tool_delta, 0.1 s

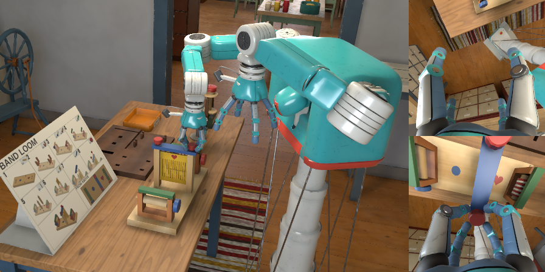R 3 710 1318, 0 100 0, 74 0 68, 36, tips 0 -25 123, 25 0 123, 0 25 123, -25 0 123. L 130 482 1010, 0 100 0, -22 0 98, 126, tips 0 73 123, 73 0 123, 0 -73 123, -73 0 123. Base. Camera 915, 3 46 89, 100 -6 0

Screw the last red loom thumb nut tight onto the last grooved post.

R500500500500500500493t500505500i497500500m500496500r505500500 B500500500
